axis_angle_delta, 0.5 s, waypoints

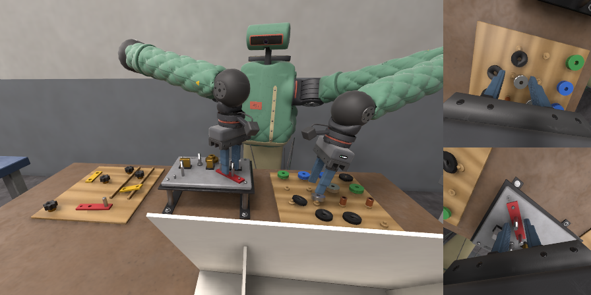R 799 -55 107, 0 -1 -100, 84 -54 0, 28. L 764 177 64, 7 -24 -97, -99 -15 -4, 49. Camera 1300 44 376, -90 -22 -38, -23 97 -1

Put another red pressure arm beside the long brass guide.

right position: 2.2 -6.8 4.6; rotation: 0.02 0.00 1.00 8.3; gripper: 3.2
left position: -0.1 0.0 0.0
